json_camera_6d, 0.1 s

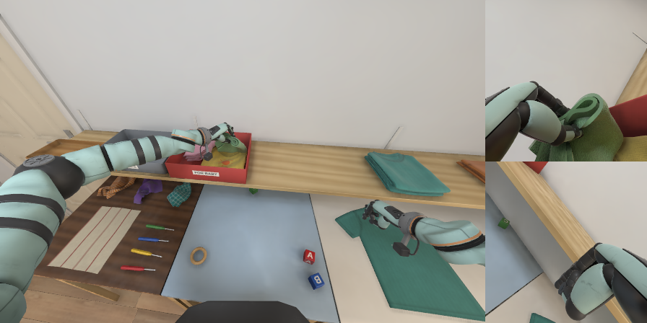R 396 181 521, -4 56 82, -13 -82 56, 0, tips 18 37 67, 14 40 104, 5 37 63. L -42 -94 648, 48 26 84, -54 84 5, 6, tips 14 -27 105, 17 -45 106, 2 -45 105. Base. Head 0 40. Camera 793, 0 -76 -65
{"right": {"position": [0.396, 0.181, 0.521], "rotation": [-0.990, 0.089, -0.105, -0.133, -0.821, 0.556], "gripper": 0.000, "thumb": [0.018, 0.037, 0.067], "index": [0.014, 0.040, 0.104], "middle": [0.005, 0.037, 0.063]}, "left": {"position": [-0.042, -0.094, 0.648], "rotation": [0.696, 0.473, -0.541, -0.537, 0.843, 0.047], "gripper": 0.006, "thumb": [0.014, -0.027, 0.105], "index": [0.017, -0.045, 0.106], "middle": [0.002, -0.045, 0.105]}, "base": [0.000, 0.000, 0.000], "head": [0.000, 0.700]}

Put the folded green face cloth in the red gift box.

{"right": {"position": [0.396, 0.180, 0.521], "rotation": [-0.991, 0.089, -0.105, -0.133, -0.821, 0.556], "gripper": 0.000, "thumb": [0.018, 0.037, 0.068], "index": [0.014, 0.040, 0.104], "middle": [0.006, 0.037, 0.063]}, "left": {"position": [-0.043, -0.084, 0.642], "rotation": [0.713, 0.459, -0.530, -0.541, 0.841, 0.001], "gripper": 0.000, "thumb": [0.015, -0.050, 0.096], "index": [0.016, -0.029, 0.100], "middle": [0.003, -0.038, 0.102]}, "base": [0.000, 0.000, 0.000], "head": [0.002, 0.699]}
